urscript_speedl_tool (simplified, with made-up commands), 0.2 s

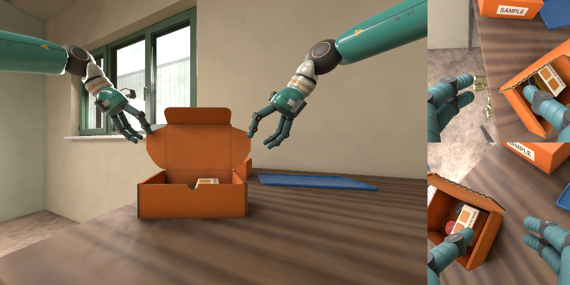R 137 -14 416, -50 79 35, 83 32 46, 60, tips 0 -39 146, 12 38 146, -12 38 146. L -227 -27 449, 52 77 36, 77 -25 -59, 60, tips 0 39 146, 12 -38 147, -12 -38 146. Base. Head 0 0. Camera 159, 0 0 100, 100 0 0

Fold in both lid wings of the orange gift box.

right: speedl(in_tool([0.116, 0.040, 0.006, 0.13, 0.03, -0.58]), a=5)
right: rq_move(136)
right: set_thumb([0.000, 0.000, 0.000])
right: set_index([0.000, 0.000, 0.000])
right: set_middle([0.000, 0.000, 0.000])
left: speedl(in_tool([0.000, 0.000, 0.000, -0.02, -0.01, 0.00]), a=5)
left: rq_move(133)
left: set_thumb([0.000, 0.000, 0.000])
left: set_index([0.000, 0.000, 0.000])
left: set_middle([0.000, 0.000, 0.000])
set_base([0.000, 0.000, 0.00])
set_head([0.00, 0.00])
